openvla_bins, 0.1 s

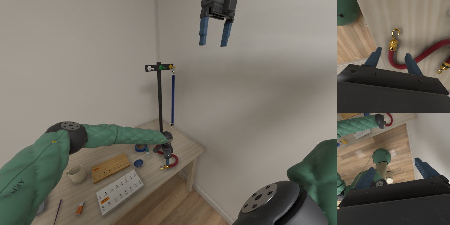R 164 -254 410, 0 89 45, 83 -25 50, 110. L -16 354 851, 0 89 45, -23 -44 87, 65. Camera 788, 0 -89 -45

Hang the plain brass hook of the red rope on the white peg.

128 128 128 128 128 128 255 128 140 133 128 128 128 152
